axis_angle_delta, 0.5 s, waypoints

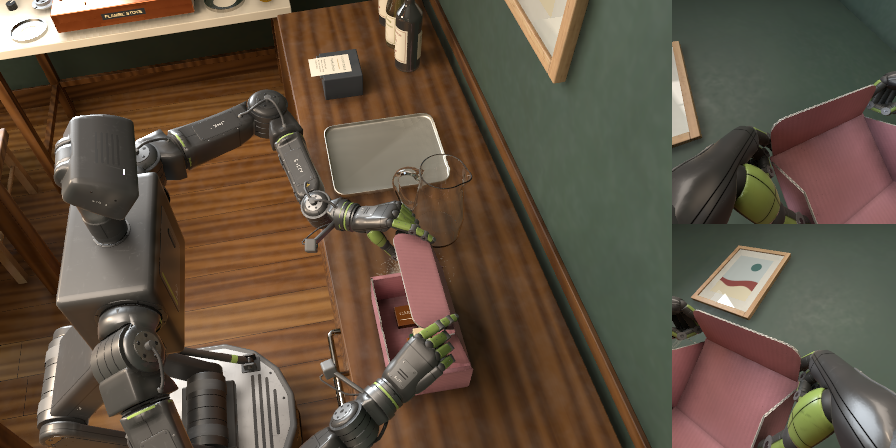R 582 -243 194, 70 54 -47, 46 18 87, 59, tips 16 -4 125, 15 97 125, 7 44 74, -10 40 66, -21 39 60. L 581 -47 194, 70 -53 -47, -45 18 -87, 58, tips 16 3 124, 15 -96 125, 6 -44 74, -10 -40 66, -21 -39 60. Base. Camera 384 -753 1243, 4 60 -80, 99 -14 -6

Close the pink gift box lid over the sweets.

right position: -3.9 -0.4 -2.8; rotation: -0.83 0.29 0.48 4.4; gripper: 5.8; thumb: -0.1 0.0 0.0; index: -0.1 0.0 0.0; middle: 0.0 0.0 0.0; ring: 0.0 0.0 0.0; little: 0.0 0.0 0.0
left position: -3.8 0.2 -2.9; rotation: 0.83 0.28 -0.49 5.0; gripper: 6.2; thumb: 0.1 0.3 0.0; index: 0.0 -0.1 0.0; middle: 0.0 0.0 0.0; ring: 0.0 0.0 0.0; little: 0.1 0.0 0.0
base: 0.0 0.0 0.0
